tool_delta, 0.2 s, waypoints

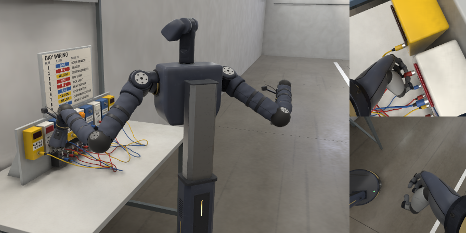R 555 595 1852, -24 84 -49, 17 53 83, 11, tips 17 29 106, 18 65 108, 7 43 74, -10 41 66, -22 39 59. L -574 663 1610, -16 77 62, 26 -57 78, 2, tips 17 -34 106, 18 -58 107, 7 -45 63, -10 -43 56, -22 -42 51. Base. Camera 803, 1 29 96, 100 -2 0

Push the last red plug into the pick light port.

R502500499500500500501t500500500i500500500m500500500r500500500l500500500 L510500504500500500498t504483491i503516490m500500500r500500500l500500500 B500500500
